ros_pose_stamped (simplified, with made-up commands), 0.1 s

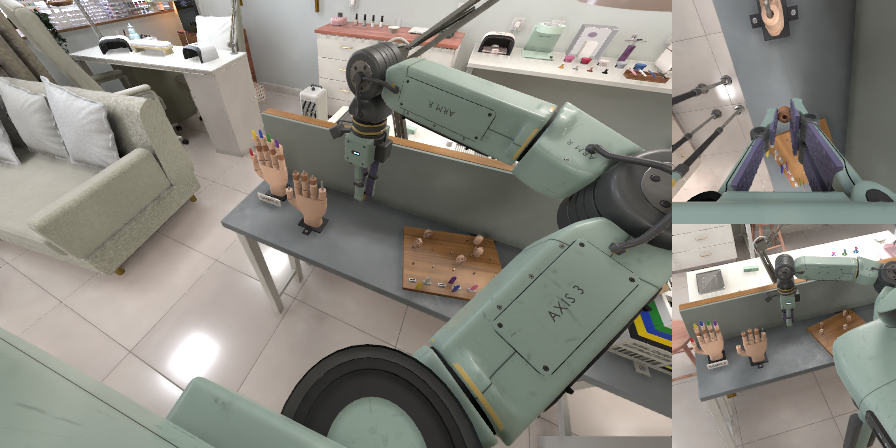R 656 124 193, 0 0 -100, 97 -25 0, 15. Base. Camera 229 28 567, 62 23 -75, 35 -93 0
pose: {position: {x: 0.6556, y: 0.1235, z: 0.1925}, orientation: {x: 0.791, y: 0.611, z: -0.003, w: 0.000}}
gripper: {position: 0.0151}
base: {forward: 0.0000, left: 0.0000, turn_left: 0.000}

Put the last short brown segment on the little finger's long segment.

pose: {position: {x: 0.6616, y: 0.1824, z: 0.2121}, orientation: {x: 0.788, y: 0.615, z: 0.001, w: 0.001}}
gripper: {position: 0.0092}
